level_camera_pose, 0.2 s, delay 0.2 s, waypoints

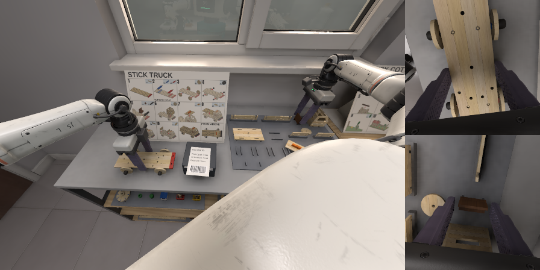R 500 459 524, 0 100 0, 4 0 100, 58. L -224 462 282, 0 100 -1, 3 1 100, 71. Base. Head -33 49. Camera 500, 0 75 66, 100 0 0
R625615381500600500504500600058 L444615320500600499503501600071 B500500500 E500500

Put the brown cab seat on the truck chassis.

R625618381499600500504500600058 L444615320500600498503502600062
